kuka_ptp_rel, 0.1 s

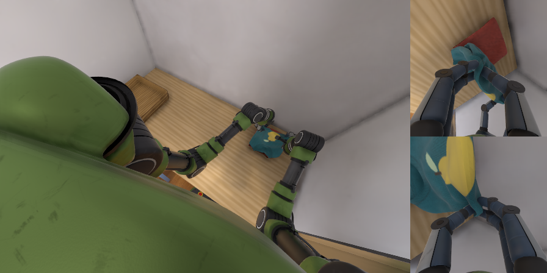R joints -6 8 109 2 -107 4, 618 -161 210, 76 7 -64, 65 1 76, 0, tips 0 -12 143, 12 6 147, -12 3 146. L joints -20 13 101 17 -58 164, 613 -22 210, 23 -21 -95, 77 -56 31, 2, tips 0 11 144, 12 -8 146, -12 -8 146. Torso joints 710. Base. Camera 87 34 896, 38 25 -89, 55 -84 0

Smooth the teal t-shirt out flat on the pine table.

R: PTP_REL {A1 0.00, A2 -0.10, A3 -0.10, A4 0.00, A5 0.21, A6 0.00}
L: PTP_REL {A1 -0.01, A2 -0.10, A3 -0.10, A4 0.03, A5 0.20, A6 -0.07}
L: GRIP(0.0)
SET_torso({t1 9.8})
